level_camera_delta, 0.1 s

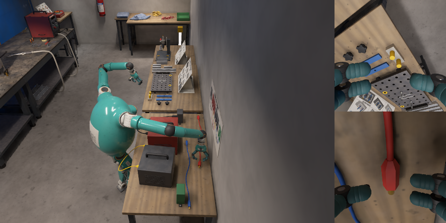R 249 1521 1331, -4 95 -30, 98 -1 -17, 43, tips 0 -30 130, 12 30 131, -12 30 131. L -318 1228 2102, 20 94 27, -79 -1 61, 43, tips 0 31 130, 12 -29 131, -12 -29 131. Base. Camera 1565, -1 60 80, 100 1 0

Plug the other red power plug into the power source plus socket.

R498521490500502500499t500500500i500500500m500500500 L500500500500500500501t500501500i500500500m500500500 B500500500
